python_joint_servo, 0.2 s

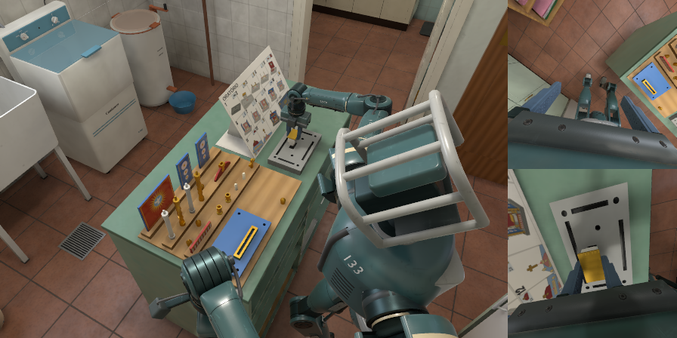R joints 100 123 -110 85 -95 77 -97, 119 -694 86, 0 -1 -100, -87 50 -1, 33. L joints 131 38 -102 103 -55 97 -116, 391 145 400, 0 0 -100, 0 -100 0, 110. Torso joints 437. Base. Camera 331 391 1108, -3 -66 -75, -100 5 -1
right.servo_j([1.743, 2.155, -1.920, 1.479, -1.659, 1.351, -1.695])
right.gripper.move(0.033)
left.servo_j([2.295, 0.659, -1.773, 1.792, -0.965, 1.696, -2.026])
left.gripper.move(0.110)
torso.move(0.437)
base.move(0.000, 0.000, 0.000)

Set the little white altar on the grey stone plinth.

right.servo_j([1.744, 2.155, -1.931, 1.481, -1.660, 1.342, -1.683])
right.gripper.move(0.021)
